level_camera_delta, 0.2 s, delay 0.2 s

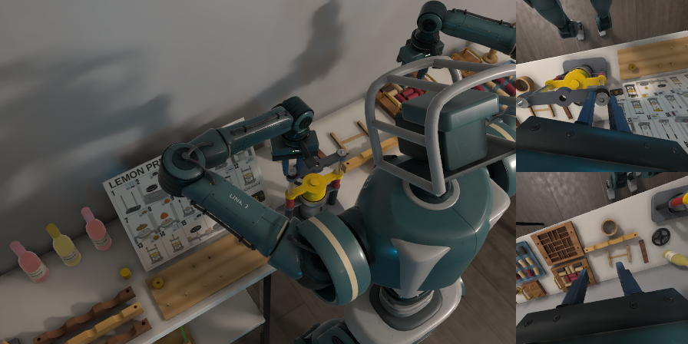R 417 990 1023, 0 100 0, -89 0 -46, 50. L 77 1039 754, 0 100 0, -99 0 -14, 23. Base. Camera 1321, -1 81 58, 100 1 0

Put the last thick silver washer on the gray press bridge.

L500506500500500500489 B500500500
